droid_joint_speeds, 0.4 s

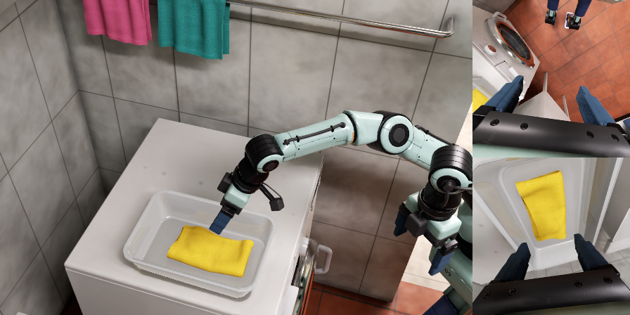R joints 18 36 21 48 -41 67 43, 557 -395 156, 36 -18 -91, 69 71 14, 78. L joints -50 22 -1 74 -19 93 48, 292 -54 279, 0 0 -100, 0 100 0, 94. Torso joints 291. Camera 906 341 1159, -33 -63 -71, -89 46 1

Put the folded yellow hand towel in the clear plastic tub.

[-0.03, -0.25, 0.04, -0.01, 0.29, 0.81, -0.06, 0.00, 0.00, 0.00, 0.00, 0.00, 0.00, 0.00, 0.00, 0.00, 0.000]
